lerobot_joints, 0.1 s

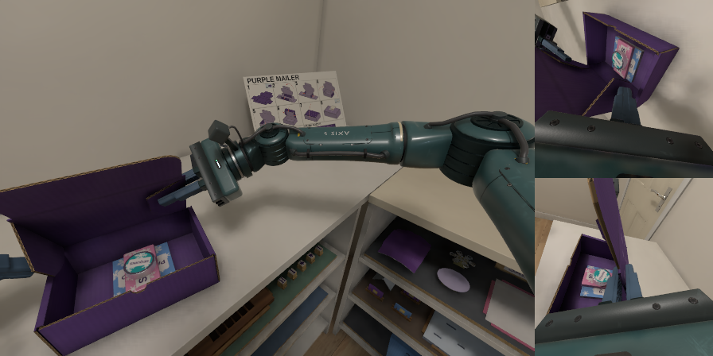R joints 100 34 -102 93 -16 35 -112, 482 54 157, -4 94 -33, 79 23 57, 8. L joints 130 88 -117 132 -74 52 -118, 399 230 133, 46 -57 -69, -16 71 -69, 0. Torso joints 243. Base. Camera 115 -24 394, 82 -23 -52, -27 -96 0
{"right_j1.pos": 100.0, "right_j2.pos": 33.7, "right_j3.pos": -102.4, "right_j4.pos": 93.2, "right_j5.pos": -15.6, "right_j6.pos": 35.3, "right_j7.pos": -111.7, "right_grip.pos": 8, "left_j1.pos": 129.8, "left_j2.pos": 88.4, "left_j3.pos": -117.4, "left_j4.pos": 131.6, "left_j5.pos": -74.0, "left_j6.pos": 52.3, "left_j7.pos": -118.2, "left_grip.pos": 0, "t1.pos": 243.0, "forward.pos": 0.0, "left.pos": 0.0, "turn_left.pos": 0.0}

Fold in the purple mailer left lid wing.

{"right_j1.pos": 96.2, "right_j2.pos": 36.9, "right_j3.pos": -100.3, "right_j4.pos": 98.8, "right_j5.pos": -18.7, "right_j6.pos": 29.2, "right_j7.pos": -119.7, "right_grip.pos": 4, "left_j1.pos": 128.5, "left_j2.pos": 90.3, "left_j3.pos": -118.4, "left_j4.pos": 134.4, "left_j5.pos": -78.1, "left_j6.pos": 50.2, "left_j7.pos": -117.5, "left_grip.pos": 0, "t1.pos": 241.9, "forward.pos": -0.1, "left.pos": 0.1, "turn_left.pos": 0.0}
